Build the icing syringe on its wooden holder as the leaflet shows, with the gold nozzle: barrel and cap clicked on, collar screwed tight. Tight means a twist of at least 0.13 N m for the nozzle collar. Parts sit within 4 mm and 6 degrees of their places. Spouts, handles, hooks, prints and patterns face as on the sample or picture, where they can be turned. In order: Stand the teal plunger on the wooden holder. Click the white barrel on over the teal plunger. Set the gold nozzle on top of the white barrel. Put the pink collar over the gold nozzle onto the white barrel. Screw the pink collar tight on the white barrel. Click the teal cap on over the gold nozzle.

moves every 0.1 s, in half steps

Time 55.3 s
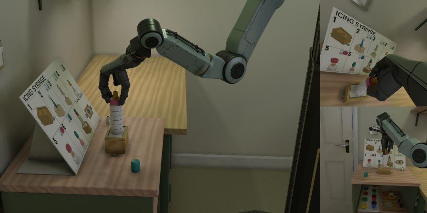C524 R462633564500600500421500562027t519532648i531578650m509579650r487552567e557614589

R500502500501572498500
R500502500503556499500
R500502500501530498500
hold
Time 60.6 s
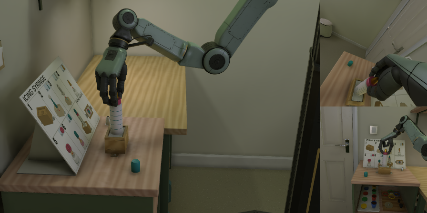C524 R462633564501600500455500411027t518532648i531578650m508578650r487549571e546611606

R502502501502582501500t503521494i498489497m500490496r500501497
R500502500502582501500t504524493i498487496m499488495
R500502500502578501500r500502498
R502502501502576501500
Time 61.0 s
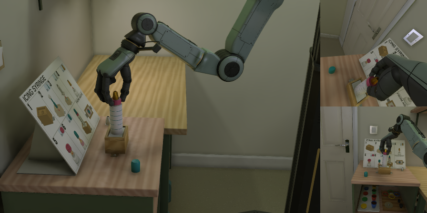C524 R462634564501600500412501453027t519532648i531578650m507578649r487551568e558616603

R500502500502574501500t503524493
R500502500502574501500
R500502500502574501500
R500502500500576500500
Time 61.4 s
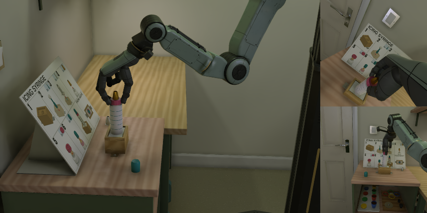C524 R462634564500600500400500508027t519532648i531578650m507578649r487552567e562617598

R501502498500578500500
R501502498502580501500
R498502499503582499500
R498502499501576498500
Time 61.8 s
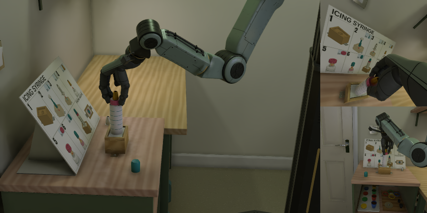C524 R462634564500600500424500565027t519532648i531578650m507578649r487552567e557613589

R498502499501564498500
R500502500501542498500
R500502500501518498500
hold
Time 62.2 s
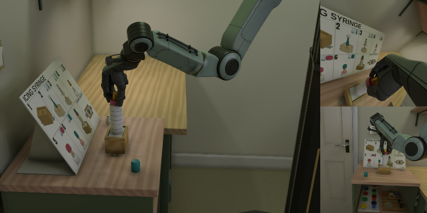C524 R462634564500600500443500582027t518532648i531578650m507578649r487552567e551608583

hold
R500500500t503517496i499491498m500492498
Rt501505499i500497499m500498499
Rt500499500i500501500m500501500
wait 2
R500500500500498500500t500499500i500501500m500501500
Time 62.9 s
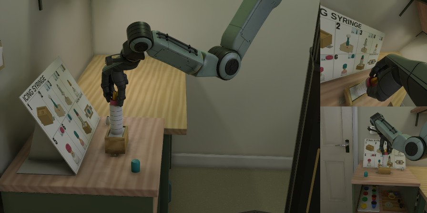C524 R462634564501600500442500582031t518530648i531580650m507580650r487552567e551608583

R500498500500486500500t500497500i500503500m500503500
R500500500500468500500t500493500i499509500m500508500r500498504
R500500500499444502500t501494500m501508500r500497507
R500498500499424502500t501497500i500505500r500497508
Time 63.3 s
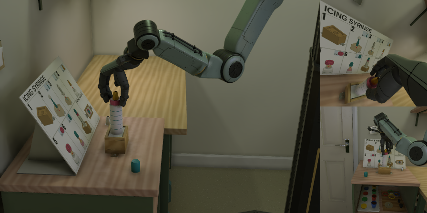C524 R462634563501600500419500559045t519524648i530588650m508588650r487549573e555612587

R502498501500418500500m501501500r500499507
R501500503500420500500r500500505
R499500502497422501500r500500503
R499500502497424501500r500500502
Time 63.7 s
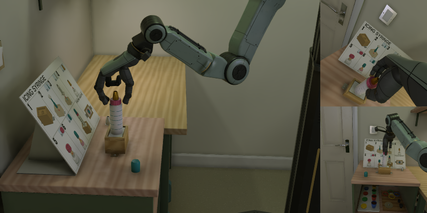C524 R462634564501600501400501502045t519524648i531588650m509588650r487548579e561617596

R501500503497426501500
R500498500498426499500
R500500500498424499500
R499500502498424499500
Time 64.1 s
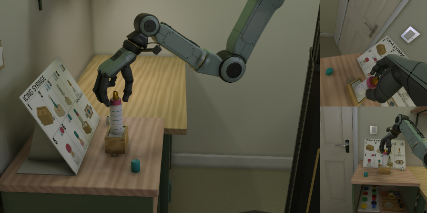C524 R463634564500600501415501447045t519524648i531588650m509588650r487548580e559617602

R499498502498424499500
R499498502498422499500
R499500502498426499500
R497500501498434499500
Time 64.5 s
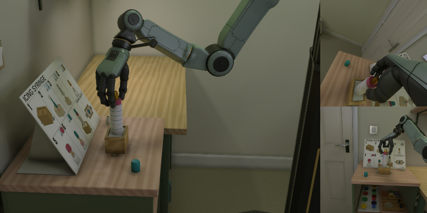C524 R462634564500600501457500410045t519524648i531588650m509588650r487548580e550612605

R497498501498454499500
R499498502498480499500
hold
R502498501500500500500
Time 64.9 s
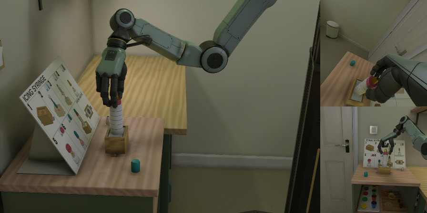C524 R462634564500600500471500404045t519524648i531588650m509588650r487548580e545610606

hold
Rt500503500i500496500m500496500
Rt500505500i500494500m500495500
Rm500495500
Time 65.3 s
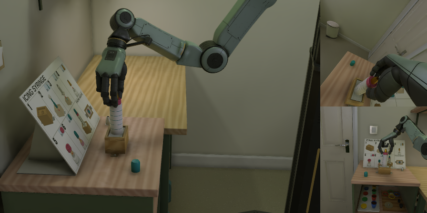C524 R462634564500600500471500404037t519527648i531584650m508584650r487548580e545610606

Rt500504500i500494500m500495500
Rt500503500i500494500m500495500
Rt500504500i500494500m500495500
R500500500t500504500i500500499m499500500
Rt501508498i499495498m499496498r500500499
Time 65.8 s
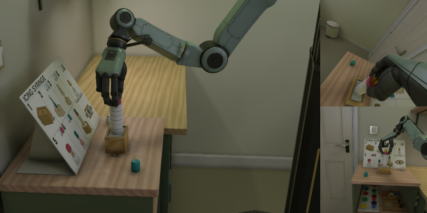C524 R462633564500600500471500404031t519530649i531579650m508580650r487548580e545609606

Rt502517495i498490497m499491496r500500496
Rt502524492i498486496m500487495
R500500500500508500500t502523493r500500496
R500500500500522500500r500500497
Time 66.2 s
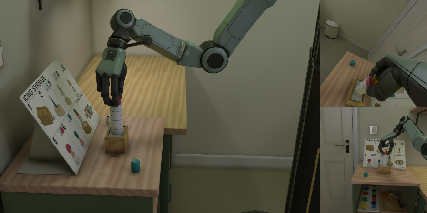C524 R462634564500600500468500405027t519532648i531578650m508579649r487548575e545610606

R500500500500542500500r500500497
R500502500500560500500r500501497
R500502500502572501500
R501502498502576501500r500501497
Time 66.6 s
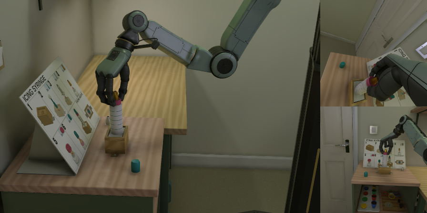C524 R462634564500600500438500422027t519532648i531578650m508579649r487549572e554615605

R500502500500568500500
R500502500500554500500r500501497
R500502500502538501500
hold
